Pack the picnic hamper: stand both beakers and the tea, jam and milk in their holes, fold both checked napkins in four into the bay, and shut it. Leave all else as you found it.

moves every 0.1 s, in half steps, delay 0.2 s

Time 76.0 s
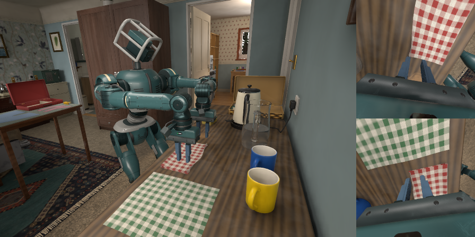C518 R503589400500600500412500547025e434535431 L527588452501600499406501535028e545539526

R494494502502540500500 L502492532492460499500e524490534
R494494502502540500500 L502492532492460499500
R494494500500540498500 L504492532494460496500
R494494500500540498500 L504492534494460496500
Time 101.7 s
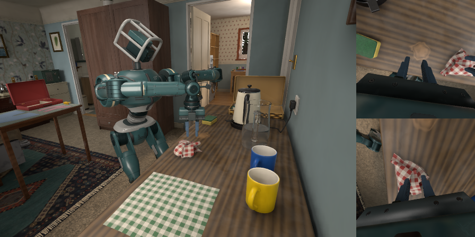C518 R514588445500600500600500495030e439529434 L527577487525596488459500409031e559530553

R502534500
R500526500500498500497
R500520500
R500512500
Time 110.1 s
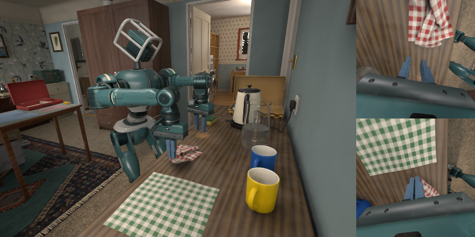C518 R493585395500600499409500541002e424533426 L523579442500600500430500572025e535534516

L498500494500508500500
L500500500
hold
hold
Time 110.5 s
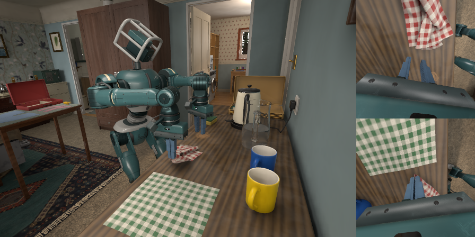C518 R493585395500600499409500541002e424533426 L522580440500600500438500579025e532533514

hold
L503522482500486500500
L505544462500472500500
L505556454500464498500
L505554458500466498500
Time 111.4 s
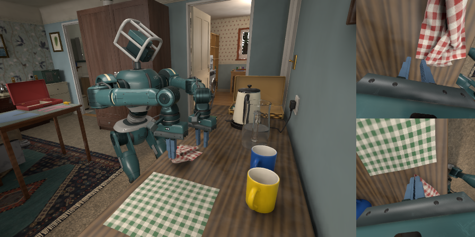C518 R493585395500600499409500541002e424533426 L523594430500600501420500560025e519541505

L489518509
L487512509
L490514507
L496516504
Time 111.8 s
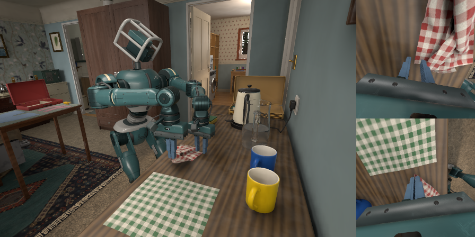C518 R493585395500600499409500541002e424533426 L521599431500600500420500560025e522544507

L500512502
R500500500
hold
hold
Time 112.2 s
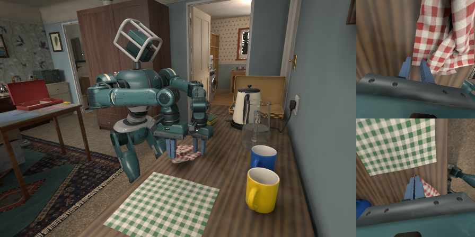C518 R493585395500600499409501541002e424533426 L521601432500600500420500560025e523544507

L498506502500500500494
L496504504500500500487
L496504504
L496504504500500498495
L494504506
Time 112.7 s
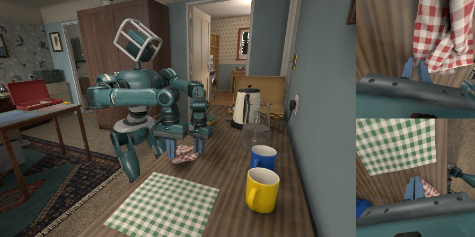C518 R493585395500600499409500541002e424533426 L520601432500600500420500560012e524545508

L494504506500500500495
L494504504
L494504504e504492500
Le502496500
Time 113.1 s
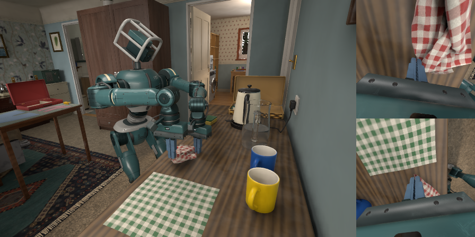C518 R493585395500600499409500541002e424533426 L519601433500600499420501560002e525545509

hold
hold
hold
hold
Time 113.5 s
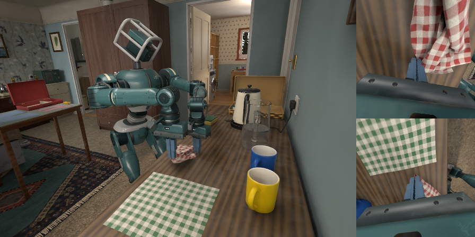C518 R493585395500600499409501541002e424533426 L518601434500600500420500560002e526544509

R502494502 L500494500
R504490502 L500480502
R506486504 L501462508500494500500
R504486504 L503450516500488500500
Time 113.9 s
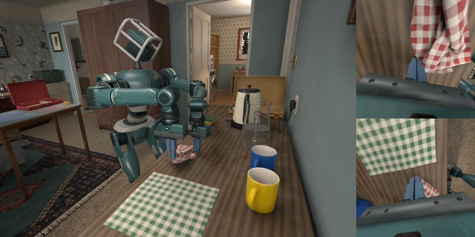C518 R493584396500600499409500541002e425533427 L518599434500600500420500560002e526543509

R504486502 L506444522500482500500
R504486502502500500500 L506442526502480500500
R504488502 L506438526502480500500e521460519
R504486502 L504438524500480500500e519460517
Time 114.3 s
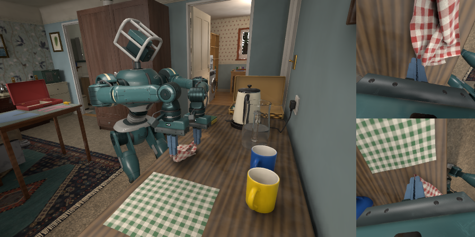C518 R494581396500600500409500541002e426531427 L519588438501600500414501551002e531538512

R504480502 L503434520500484500500
R506470504 L503434518
R504452504498498498500 L503432514
R504436504496498496500 L501430510500498500500
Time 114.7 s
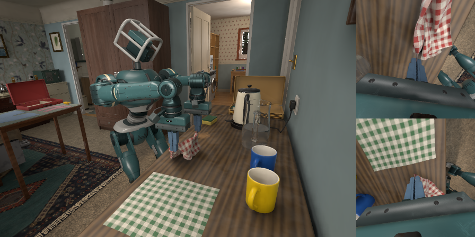C518 R495577397500600500409500541002e427530428 L520575442501600500409501541002e534530516

R504426502496500496500 L501430508
R504426504496500496500 L500430506
R504426504496500496500 L502430506
R504426504496500496500 L501430508
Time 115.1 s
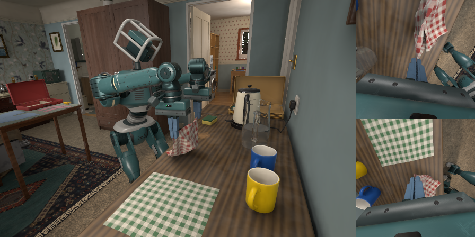C518 R496563397503600497409504540002e428523430 L520560444501600500409501540002e533524516

R506426502496500494500 L499430508
R506426502496500494500 L501430508e480456499
R504428504496500496500 L500430506e474452500
R504426504494500496500 L501428508e470448502
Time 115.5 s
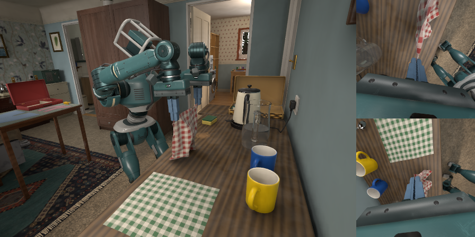C518 R498547398506600494409508540002e430515433 L520545446500600500409500541002e530516516

R504426504494500496500 L501428508e466454498
R504430502496500496500 L500434506e464462497
R502458502 L500460504
R502486500
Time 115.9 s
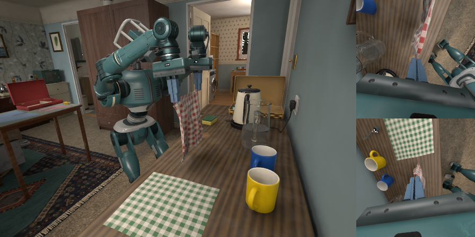C518 R498532398509599491409512540002e434508439 L520530447500600500409500541002e523506516

hold
hold
L500500500
hold
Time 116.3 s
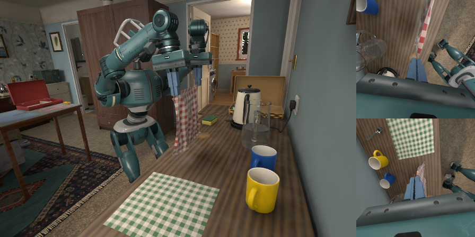C518 R499530398509599490409512540002e436507440 L520529448501600500409501541002e522505516

hold
hold
hold
hold
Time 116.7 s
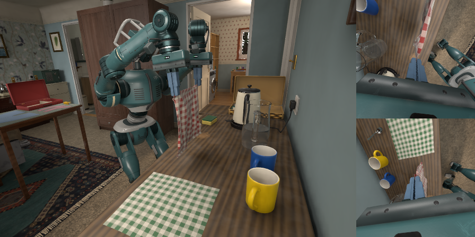C518 R499530398509599490409512540002e436507440 L520529448501600500409501541002e522505516

hold
hold
hold
hold
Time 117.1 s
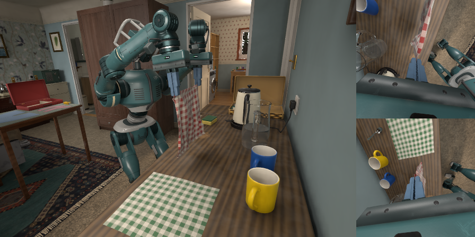C518 R499530398509599490409512540002e436507440 L520529448501600500409501541002e522505516

hold
hold
hold
hold
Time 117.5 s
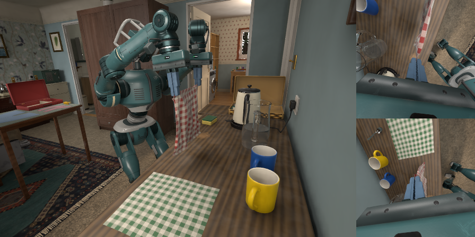C518 R499530398509599490409512540002e436507440 L520529448501600500409501541002e522505516

hold
hold
hold
hold
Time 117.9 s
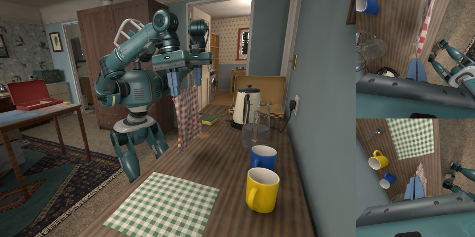C518 R499530398509599490409512540002e436507440 L520529448501600500409501541002e522505516

hold
hold
hold
hold
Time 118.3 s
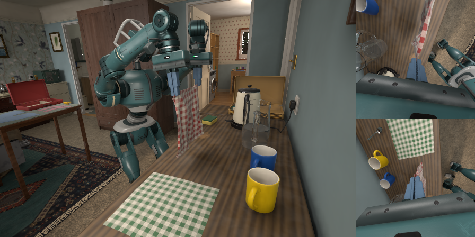C518 R499530398509599490409512540002e436507440 L520529448501600500409501541002e522505516

hold
hold
hold
hold
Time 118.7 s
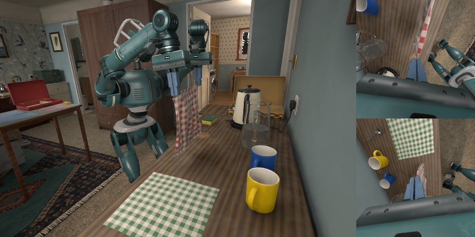C518 R499530398509599490409512540002e436507440 L520529448501600500409501541002e522505516

hold
hold
R514504493493500492500 L514506495
R527510484489500487500 L529512488500500502500
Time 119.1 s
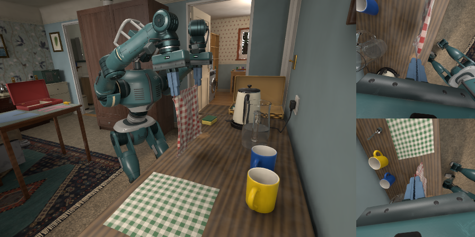C518 R499530398509599490409512540002e436507440 L520529448501600500409501541002e522505516

R535514482489500487500 L537516485496498500500
R535514484491500491500 L535514486492498499500
R537512487489500489500 L537514487492500497500
R535514488489500487500 L535514488492500497500
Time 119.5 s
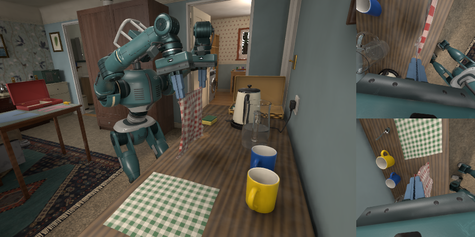C518 R505533395517597484410522539002e436509439 L527531445500600497408501540002e522507515

R527520486493500490500 L529520488
R521524490 L522524492
R512532497502500502500 L510534497504500500500
R502540500504500506500 L500540500506500502500
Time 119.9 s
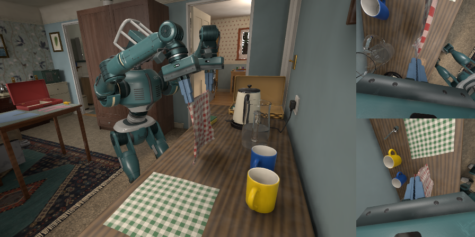C518 R511537393523595479412530537002e437511438 L533535443502600494408504540002e524510515

R490546503509500509500 L490544503508500503500
R484544505513500513500 L484544507508500503500
R473546512515500517500 L473544512506500502500
R463546517517500521500 L463546517e540518525
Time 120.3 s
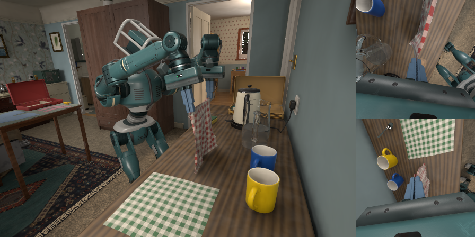C518 R510546393517597485410522539002e439515438 L532544443500600499408501540002e527514515

R455546517519500521500 L455546519e540516525
R455546519519500521500 L455546521e534518522
R453544519513500513500 L453544521e527522518
R453542521 L453540521e521520515
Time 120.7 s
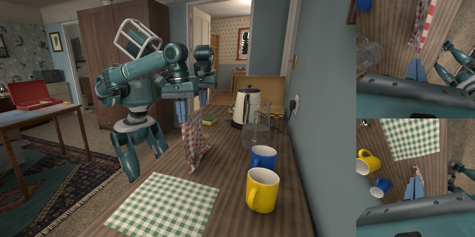C518 R501555397503600497409504540002e437519435 L523554447500600500408500540002e534518519

R447532522 L449532522e515514509
R446524524 L446524524e511508509
R444514526 L444514526
R440506526 L442504526
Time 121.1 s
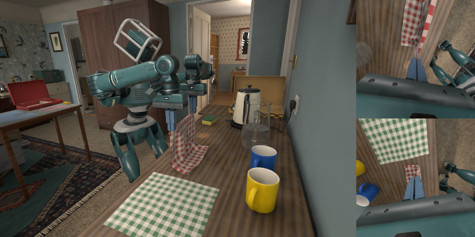C518 R491562402501600499409501540002e421523427 L513561452500600500408500540002e538521521

R438502526 L438500526
R442500526e435498490 L442500524
R463498517 L463500517
hold
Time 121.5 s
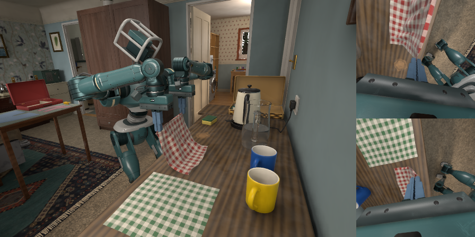C518 R479563407501600500409501541002e406524424 L500562457500600500408500540002e538521521

hold
hold
hold
L500500500
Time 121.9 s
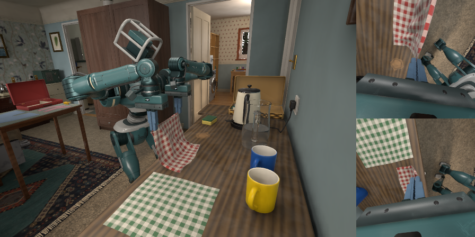C518 R477563408501600500409501541002e405524424 L499562458500600500408500540002e537521521

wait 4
R525472490500500502500 L525474490
R553446480 L553448478
R566432475 L568434473
R564438471 L566438475
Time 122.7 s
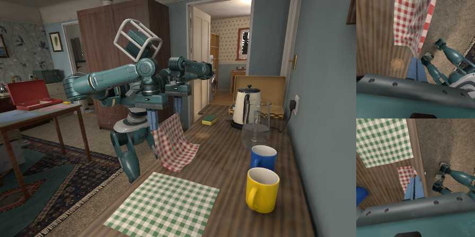C518 R480559406500600500409500541002e412521425 L502558456500600500408500540002e537519521

R558444472 L558444476e482470497
R554454474 L555456478e480472495
R552464474492500495500 L557464478
R556472472481500483500 L560472476
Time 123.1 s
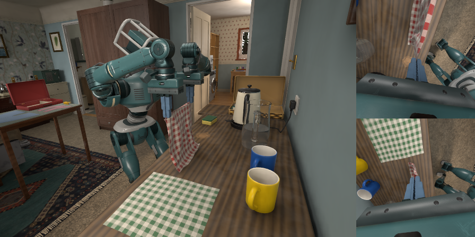C518 R493547401500600501408500540002e432514434 L515546451499600500409499540002e533513520

R560476468474500476500 L562476472498500498500
R562478468474500472500 L564482471494500496500
R564482467474500470500 L566484473488500495500
R566484469474500470500 L566486473479500491500
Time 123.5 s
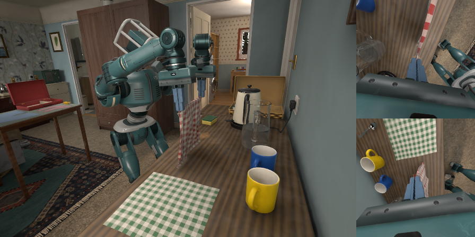C518 R505541395512599488409515539002e438512439 L527540446500600499409500541002e527511516

R550486476478500475500 L550488476479500491500
R525492488 L527494488
hold
L500500500500500498500
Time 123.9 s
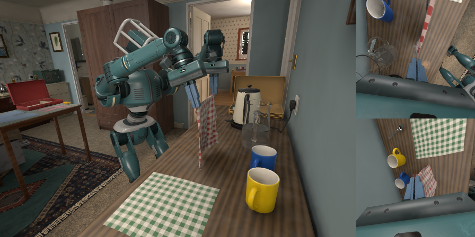C518 R517538390529592473414537534002e438513439 L539537441504599487409509540002e528511517

R498510498502500502500 L500510502502500500500
R496528500507500508500 L498526502506498502500
R492542503511500511500 L492540505510498503500
R486546503509502511500 L486544507514500505500
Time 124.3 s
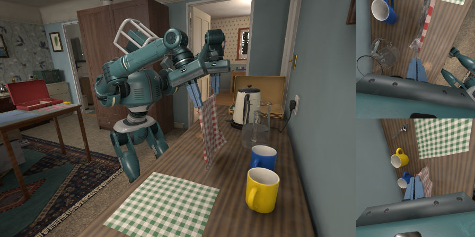C518 R517540390528592474414537535002e439514439 L539538441504599488409509540002e528512517

R476544508509502511500 L479544512515500507500
R467540512513500515500 L469542514512500505500
R463540515517500521500 L463540517510500503500e519512511
R461542515520500523500 L463540517
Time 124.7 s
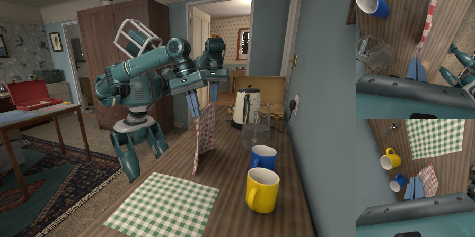C518 R513549392520596480411527538002e439517437 L536547442500600497408502540002e529517515

R461542515519500521500 L461540517
R459542515517500517500 L461540517
R459540517513500515500 L461540519500500500500
R459540517509502511500 L459540519
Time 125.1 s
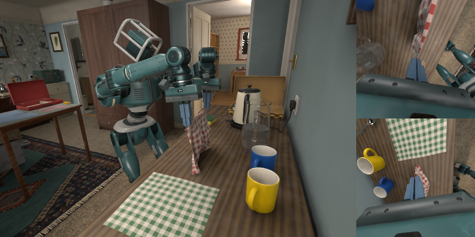C518 R506557395507600494409508540002e439520436 L528556445500600500409500540002e535520519

R457538517507502508500 L459538519
R455534517 L457532519
R453528519 L453528521
R451526519 L451524521
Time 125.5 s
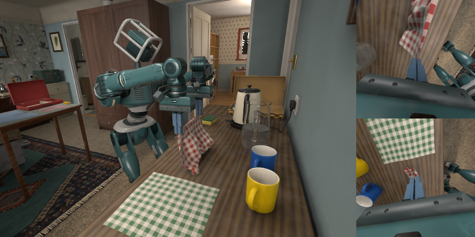C518 R497565399500600500409500540002e429524430 L520564449500600500409500540002e539524521

R449518522 L451518521
R449512522 L451510521
R449506522 L452504523e500494502
R449502522 L452502523e498492500
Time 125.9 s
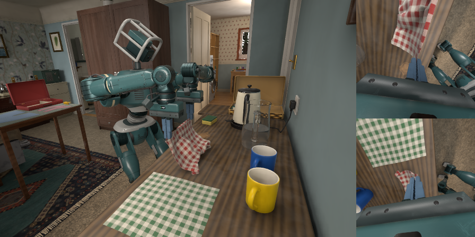C518 R487570403500600500409500540002e415527425 L510568453500600500409500540002e540526522

R461500517 L461500519e498494500
R480498507 L479500510
R494498502
hold
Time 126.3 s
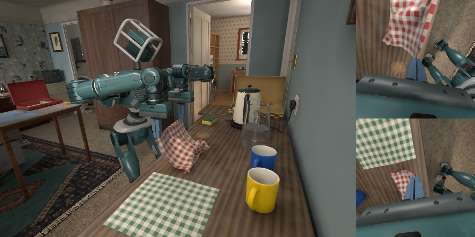C518 R479570407500600500409500540002e406527423 L501569458500600500409500540002e539524522

hold
hold
R500500498
hold
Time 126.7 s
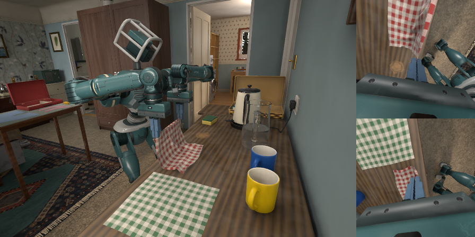C518 R478570407500600500409500540002e406527423 L501569458500600500409500540002e539524522

hold
hold
hold
hold
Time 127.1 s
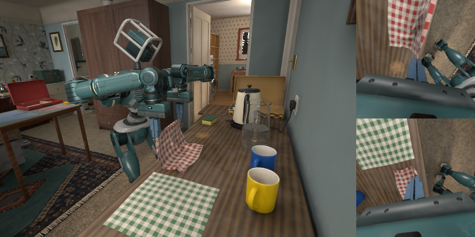C518 R479570407500600500409500541002e406527423 L501569458500600500409500540002e539524522

hold
hold
hold
R525520490 L527520490
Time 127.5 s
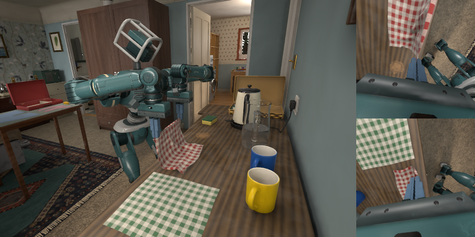C518 R479570407500600500409500541002e406527423 L501569458500600500409500540002e539524522

R551542482 L553540480
R563556480 L567556477
R559558482 L563558480
R549562485 L555562480
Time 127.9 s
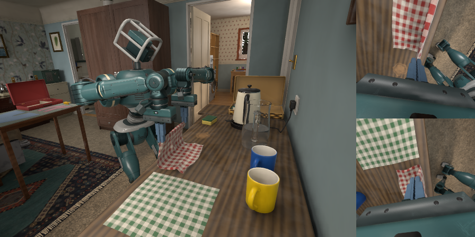C518 R487577404499600500409499540002e415530424 L509575454499600500409499540002e541529522

R545566485 L549568483
R537566487 L543570485
R531562490 L535564488e502524502
R522556492 L525558490
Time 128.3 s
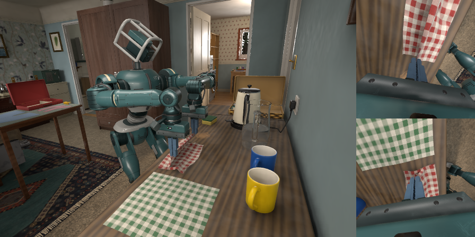C518 R496590401499600500409499541002e426536427 L519589450499600500409499540002e542536522

R516546495 L518548493
R508528495 L510530497
R504510498500498500523 L504510500500500500523
hold
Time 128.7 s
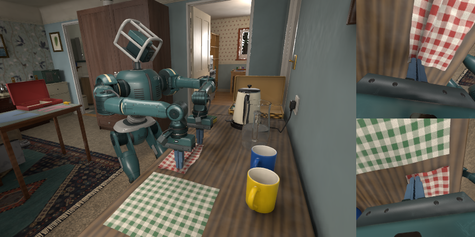C518 R500600400500600500409500540002e430541428 L523599449500600500409500540002e542540522

hold
hold
hold
hold
